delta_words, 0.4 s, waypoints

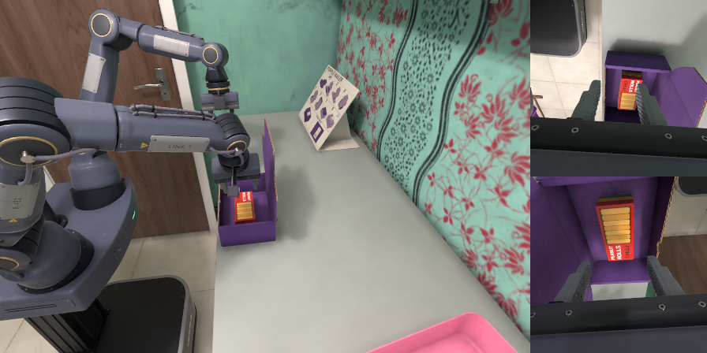R -87 460 600, -2 91 41, -99 3 -11, 70. L -146 394 797, 2 97 -24, 99 0 11, 44. Base. Camera 1402, -3 58 81, 100 4 0

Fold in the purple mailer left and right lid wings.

R right 8 up 75 near 70 tipaway 2 tipright 4 close 17 L right 106 up 33 away 11 tipnear 5 tipright 1 B500500501
